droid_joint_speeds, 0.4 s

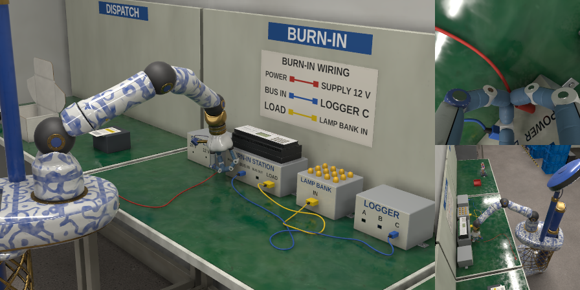R joints -2 60 39 73 -45 51 22, 624 245 837, 16 6 -99, 87 46 16, 0, tips 0 -4 134, 9 7 134, -9 4 133. Torso joints 520. Base. Camera 51 -1680 1572, 26 92 -30, 96 -27 0

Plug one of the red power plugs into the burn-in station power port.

[-0.01, 0.01, 0.00, -0.02, 0.00, 0.01, -0.01, 0.88, 0.000, -0.047, 0.008, 0.031, 0.017, 0.009, -0.030, 0.018, 0.008, 0.000, 0.000, 0.000, 0.000]
